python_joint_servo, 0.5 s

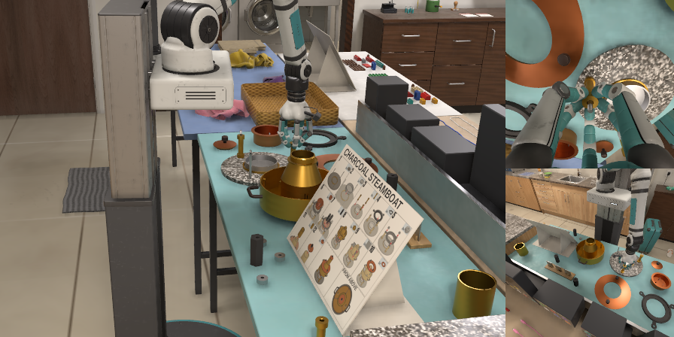R joints -49 57 102 1 22 -115, 387 376 93, -1 0 -100, -95 30 1, 19, tips 0 -17 145, 18 -5 146, 10 14 147, -11 14 146, -16 -5 147. Torso joints 860. Base. Camera 104 -1597 847, 7 92 -39, 100 -7 2
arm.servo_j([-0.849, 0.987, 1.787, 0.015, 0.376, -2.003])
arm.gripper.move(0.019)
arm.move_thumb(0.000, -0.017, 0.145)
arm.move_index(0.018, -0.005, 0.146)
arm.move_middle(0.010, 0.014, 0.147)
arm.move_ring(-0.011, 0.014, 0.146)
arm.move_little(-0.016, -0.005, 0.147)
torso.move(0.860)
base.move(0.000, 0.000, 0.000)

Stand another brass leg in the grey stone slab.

arm.servo_j([-0.849, 0.986, 1.788, 0.012, 0.375, -2.001])
arm.gripper.move(0.022)
arm.move_thumb(0.000, -0.018, 0.145)
arm.move_index(0.020, -0.006, 0.146)
arm.move_middle(0.010, 0.016, 0.147)
arm.move_ring(-0.011, 0.015, 0.146)
arm.move_little(-0.018, -0.006, 0.146)
